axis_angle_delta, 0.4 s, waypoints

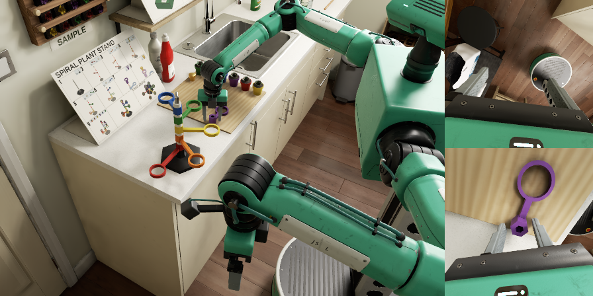R 642 -222 32, 0 0 -100, -99 -17 0, 48. L 436 547 335, 0 0 -100, 0 -100 0, 110. Base. Camera 415 933 979, 11 -72 -69, -98 -18 3

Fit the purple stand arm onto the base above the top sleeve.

right position: 0.0 -0.1 0.0; gripper: 1.3
left position: 0.0 0.0 0.0; rotation: 0.72 -0.70 0.01 0.1
base: 0.0 0.0 0.0
